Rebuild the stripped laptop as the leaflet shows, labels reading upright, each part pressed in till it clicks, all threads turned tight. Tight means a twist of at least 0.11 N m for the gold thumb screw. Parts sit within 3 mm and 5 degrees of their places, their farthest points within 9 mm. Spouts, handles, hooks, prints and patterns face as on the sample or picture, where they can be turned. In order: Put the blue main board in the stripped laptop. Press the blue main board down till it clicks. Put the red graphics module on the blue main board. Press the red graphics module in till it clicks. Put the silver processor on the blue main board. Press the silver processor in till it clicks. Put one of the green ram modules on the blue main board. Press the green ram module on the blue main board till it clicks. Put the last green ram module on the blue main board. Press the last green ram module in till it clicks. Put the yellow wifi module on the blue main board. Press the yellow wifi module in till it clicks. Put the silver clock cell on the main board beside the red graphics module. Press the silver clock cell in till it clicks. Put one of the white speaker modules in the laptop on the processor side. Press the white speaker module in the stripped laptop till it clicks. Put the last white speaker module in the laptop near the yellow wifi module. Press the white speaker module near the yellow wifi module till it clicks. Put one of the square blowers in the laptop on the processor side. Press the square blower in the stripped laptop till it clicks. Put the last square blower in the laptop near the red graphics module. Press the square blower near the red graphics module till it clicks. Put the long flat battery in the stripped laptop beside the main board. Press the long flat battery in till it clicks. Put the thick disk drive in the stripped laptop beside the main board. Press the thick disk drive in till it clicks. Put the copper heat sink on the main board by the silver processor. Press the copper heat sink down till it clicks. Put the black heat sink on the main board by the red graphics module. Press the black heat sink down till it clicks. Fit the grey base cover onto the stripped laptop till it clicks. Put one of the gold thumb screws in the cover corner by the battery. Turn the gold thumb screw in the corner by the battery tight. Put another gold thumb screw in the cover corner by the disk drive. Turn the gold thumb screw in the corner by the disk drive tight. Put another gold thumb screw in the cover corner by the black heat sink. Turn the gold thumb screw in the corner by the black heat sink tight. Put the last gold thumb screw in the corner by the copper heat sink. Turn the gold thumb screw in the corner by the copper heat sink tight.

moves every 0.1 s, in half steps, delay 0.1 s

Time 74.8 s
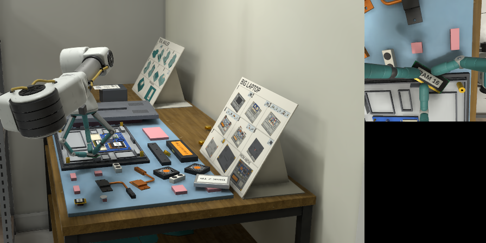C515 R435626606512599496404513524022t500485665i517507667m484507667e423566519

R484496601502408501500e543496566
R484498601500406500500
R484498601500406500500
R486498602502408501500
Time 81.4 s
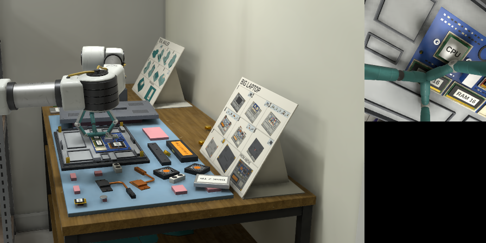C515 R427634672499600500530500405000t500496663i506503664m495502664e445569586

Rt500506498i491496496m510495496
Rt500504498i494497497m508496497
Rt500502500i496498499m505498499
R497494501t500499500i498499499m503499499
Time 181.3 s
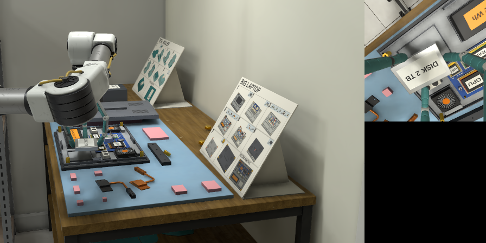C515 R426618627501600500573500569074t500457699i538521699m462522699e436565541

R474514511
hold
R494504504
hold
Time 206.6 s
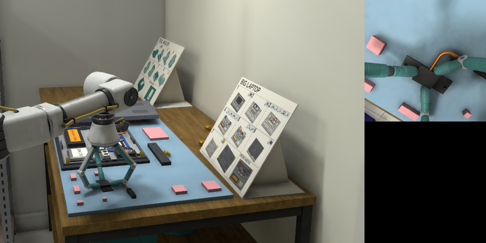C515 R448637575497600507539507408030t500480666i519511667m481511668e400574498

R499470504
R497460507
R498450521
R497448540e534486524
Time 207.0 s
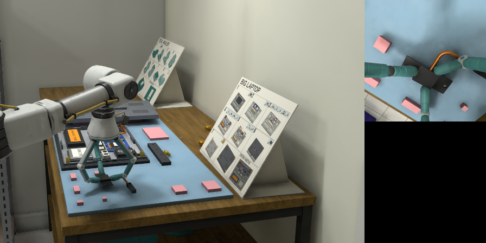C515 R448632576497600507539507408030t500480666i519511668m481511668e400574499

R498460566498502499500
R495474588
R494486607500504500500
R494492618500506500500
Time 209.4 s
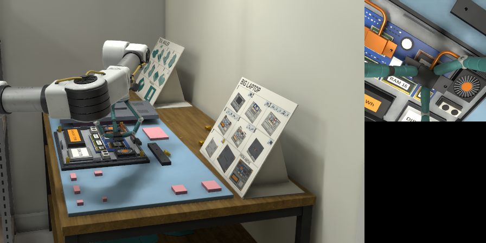C515 R448626650498600506530507405030t500480667i519511668m481511667e442568558

R495520502503506499500t500503499i490497495
R495520502503504499500
R497518501
R497514501
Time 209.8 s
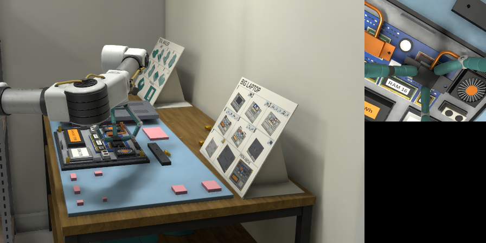C515 R448630651499600509527509404030t500480667i519511668m481511667e442570557

R497510501
Rt500502499i492498496m507498497
Rt500501500i497499499m503499499
R497498501t500499500i501500500m499500500
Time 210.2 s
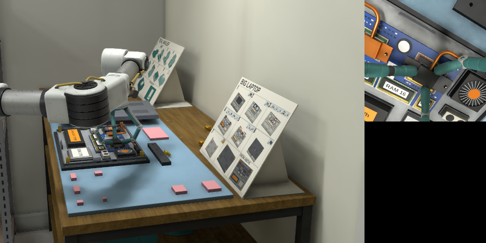C515 R448631651499600509527509404031t500480667i519511668m481511667e442571557

Rt500499500i501501500m499501500
Rt500498500i502501500m498501500
Rt500497500i502501500m498501500
Rt500494500i504502500m496502500
Ri503502500
R497498501
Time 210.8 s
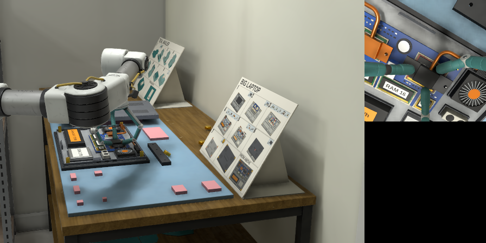C515 R448632651499600509527509404040t500474668i523513668m477513668e442571557

hold
R497496501
R497484501
R497472501498502499500t500503500i497498500m502498500
R497474501490502498500t500505500i495497500m504497500
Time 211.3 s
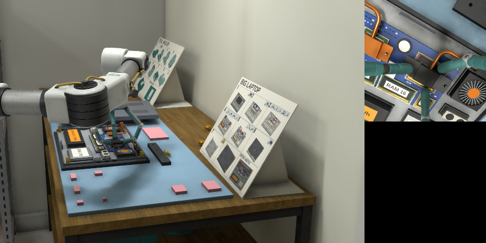C515 R447630651499600509527509404043t500472668i524514668m476514668e442571557

R499484502482500497500t500505500m504498500
R499494502t500505500i495497500m505498500
R500498500492500499500t500505500i495497500m504498500
Rt500505500i495497500m504497500
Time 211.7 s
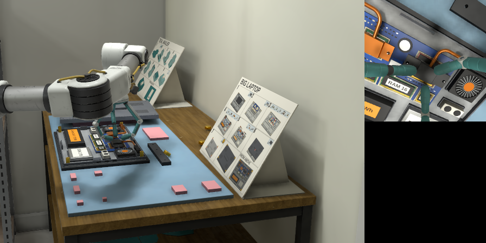C515 R448628650500600501527501404030t500479667i518510668m481511667e443567562

Rt500505500i495497500m504497500
R497498501t500505500i495497500m504498500
Rt500505500i495497500m504498500
R497500501t500505500i495497500m504498500
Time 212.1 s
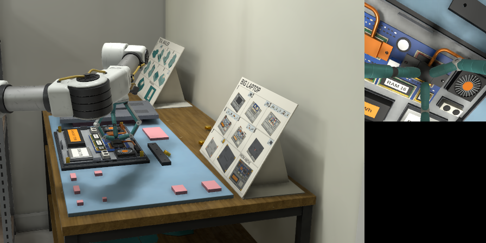C515 R448628650500600500527500404016t500486667i511506668m486508667e443567562

R497502501t500505500m504498500
R497506501m504498500
R497508501t500502499i497498498m502499499
R497514501t500506496i493496495m507496496
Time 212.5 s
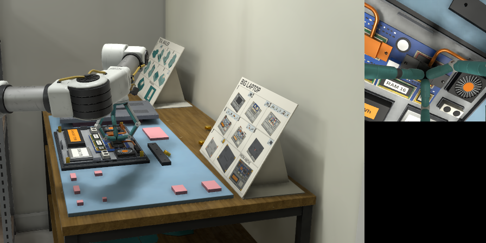C515 R448629650500600500527500404006t500492667i507504668m491505667e443568562

R497520501t500500501i500501500m501499500
R496526500t500499502
R496530499t500497503i503501502
R498532499t500496504m499500503
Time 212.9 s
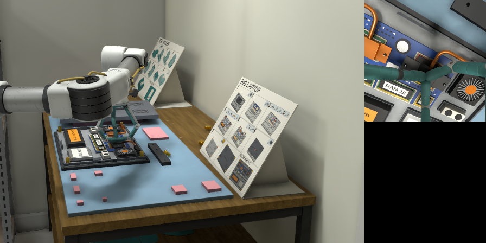C515 R448631650500600501527501404000t500495664i505504665m494504665e443569562

R498528499t500495505
R498514499t500495504m498500503
R498500499t500500501i498498500m502498500
R496498499t500504499i494496497m506496497
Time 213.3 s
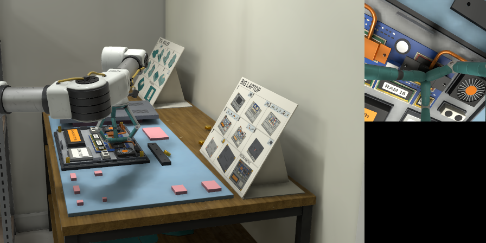C515 R448631650500600500527500404000t500494664i505503665m494504665e443569562

Rt500506498i491495496m509495496
Ri492495496m508495496
R496498499t500496504i502502503m499501503
Rt500496503
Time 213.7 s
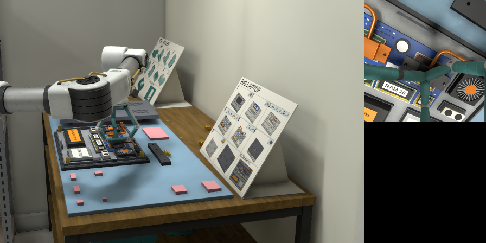C515 R448631650500600500527500404000t500495665i505502665m494503665e443569562

R497498501t500494503i504503502m496502502
R497488501t500494502i504502501m496503501
R497472501t500494502i504502501m495503501
R497444501t500496501m498501500
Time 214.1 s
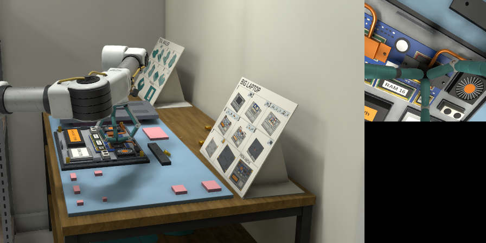C515 R448630650500600500527500404009t500489668i509505668m491506668e443569562

R497426503t500499500
R497430501t500501500
R497446501
R497468501
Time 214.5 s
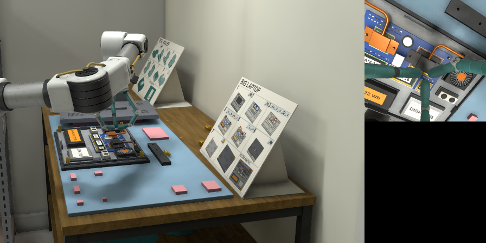C515 R448618650500600500527500404012t500488668i510506668m489506668e443564563

hold
R497496501
hold
hold
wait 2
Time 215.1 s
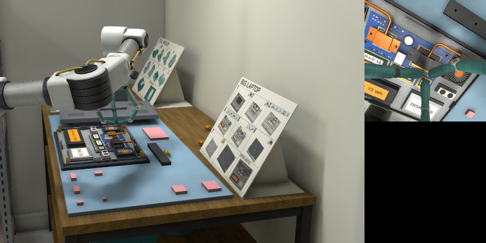C515 R448616650500600500527500404012t500488668i510506668m489506668e443562563

Rt500490510i508505510m493504510
Rt500464527i529517527m471517527
Rt500436530i555532531m445532531
Rt500436518i561535518m439535518
hold
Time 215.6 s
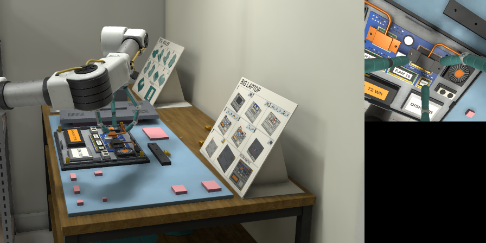C515 R448616650500600500527500404086t500448696i542524696m458524696e443562563

Rt500480499i518510498m482510498
Rt500492499
Rm498501500
hold
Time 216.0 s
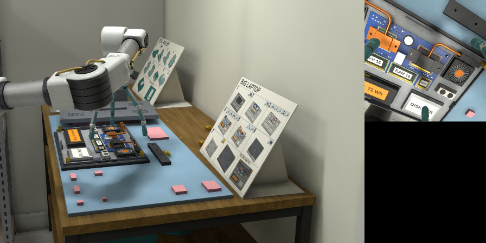C515 R448616650500600500527500404175t500404700i583548700m417548699e443562563

B502506500
B505518499
B509531498
B513542497
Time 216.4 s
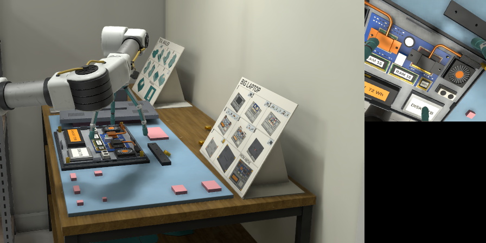C515 R448616651500600501527501404175t500404700i583548700m416548700e442562566

B516550496
B517556496
B518559496
B519559496
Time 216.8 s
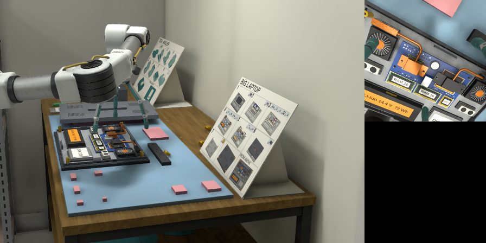C515 R447616674500600500526500403175t500404700i583548700m416548700e442562589

B518557497
B517553497
B515546497
B512537498
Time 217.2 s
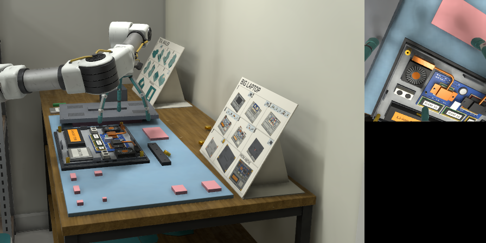C515 R447616699500600500525500403175t500403700i583548700m416548700e440562612

B508526499
B504513499
hold
hold
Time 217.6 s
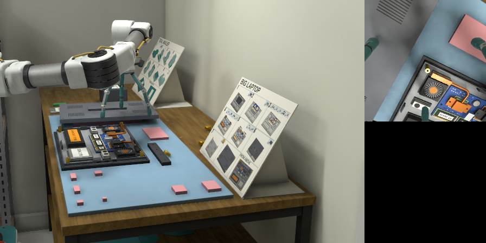C515 R448616711500600500524500403175t500403700i583548700m416548700e440562623

hold
hold
hold
hold
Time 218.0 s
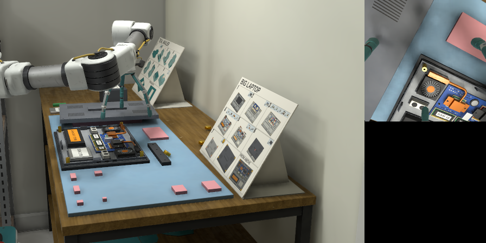C515 R448616709500600500524501403175t500403700i583548700m416548700e440562623

hold
hold
hold
R497488503t500503500i498499500m503499500
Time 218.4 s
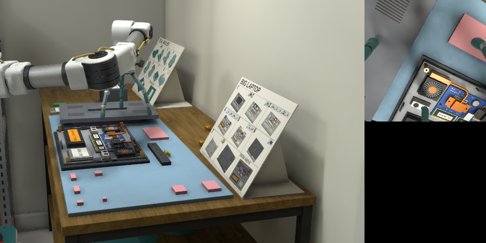C515 R448616710500600500524500403175t500403700i583548700m416548700e440562624

R493480506t500509500i493496500m508496500
R491478512t500512500i490494500m510494500
R490484515t500511500i490495500m510494500e499482508
R488488519t500511500i490495500m510494500e498476510
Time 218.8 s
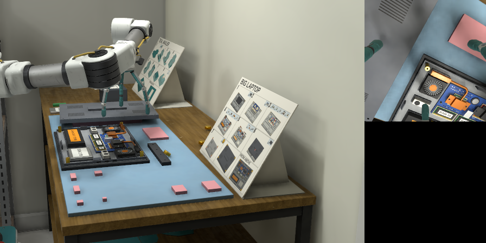C515 R447613711500600500524500403158t500415700i574542700m426543700e440560625

R485490522t500511500i490495500m510495500e499476514
R482492525t500511500i491494500m509495500e500484522
R480494529t500511500i491494500m510494500
R479494531t500511500i491494500m509494500
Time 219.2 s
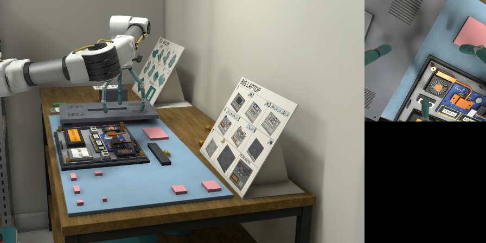C515 R445612714500600500524500403133t500428700i563537700m437537700e440556627

R476496534t500511500i490495500m510494500
R475498535t500511500i490495500m510494500
R474498539t500511500i490495500m510494500
R473498541t500512500i490494500m510494500
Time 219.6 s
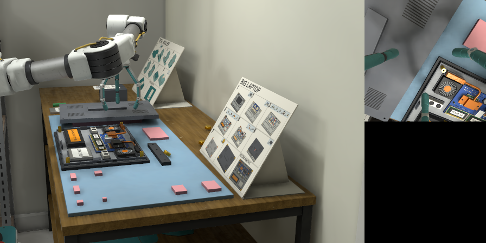C515 R442611720500600500524500403104t500442700i551530700m450529700e441555633

R473498541t500512500i490494500m510494500
R473498541t500511500i490494500m510494500
R474496539t500504499i495497499m505497499
R474496539t500513498i484490497m517491497
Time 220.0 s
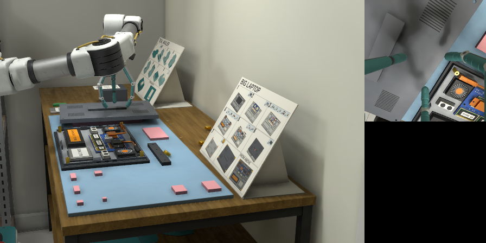C515 R437611728500600500524500403071t500459700i537522700m464521700e441555642

R475498537t500502500i498498500m502499500
R473498541t500510499i488493499m511494499
R472498545t500495501i506504501m493504501
R468498550m495503501
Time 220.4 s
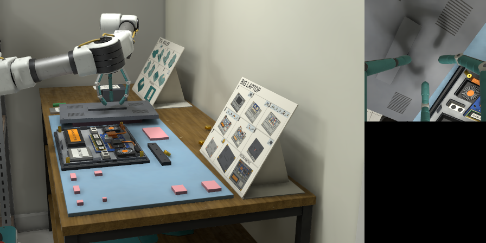C515 R433611734500600500524500403055t500465699i529517699m471517699e441554647

R465498551i507504501
R472498545
R479498532
hold
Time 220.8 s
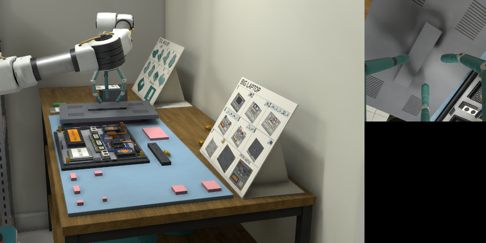C515 R428611743500600500524500403065t500461699i534519699m467519700e440553656

R493498506
hold
hold
R497508501
R499518502
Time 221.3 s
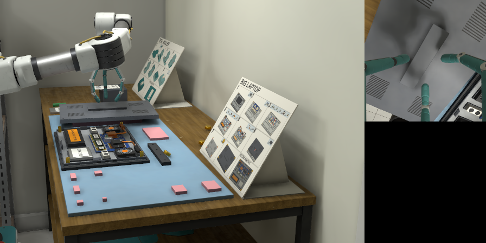C515 R426611745500600500524500403065t500461699i534519699m467519700e439553658

R499528502498502499500
R499532504
R499532504
R497530501t500503500i498499500m503498500
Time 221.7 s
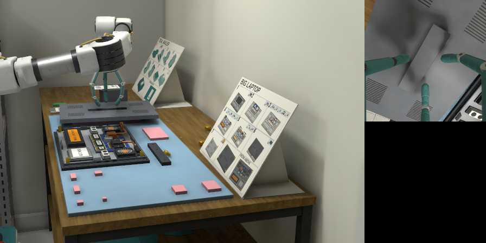C515 R427616745500600499523499403065t500461699i534519699m467519700e440556659

R497522501t500505500i496498500m505497500
R497514501t500505500i496498500
R497506501t500505500i496498500m505497500
Rt500505500i496498500
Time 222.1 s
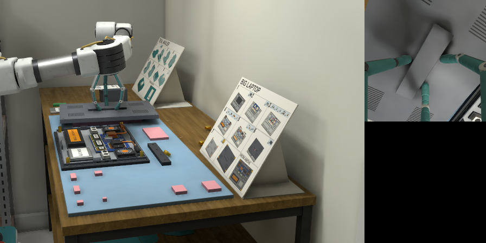C515 R427620745500600499523499403059t500465700i531518699m469518700e440558659

Rt500505500i496497500
Rt500505500i496497500
Rt500501500i496497500m504497500
Ri500499500m504497500
hold
Rm505497500
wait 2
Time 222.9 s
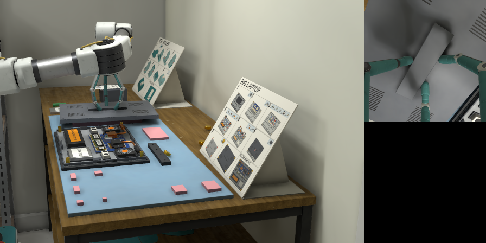C515 R427620745500600500523500403054t500468700i529517699m471517700e440558658

Ri499500500m501499500
Rt500507498i491495498m509495498
Rt500514497i483491496m517490496
Rt500518495i478487494m523486493
Rm520487494
Rt500518496i483487495
Rt500517496m518487495
Ri484486495
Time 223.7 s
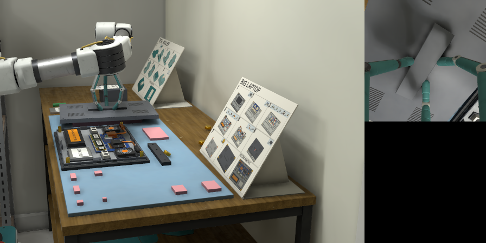C515 R427620745500600500523500403046t500470699i524516698m475516698e440558659

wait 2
R499498502m517486495
R498488499
R498472495i485485495
R498456484
R499454465501506498500e501474460
R501464442500512500500m515485495
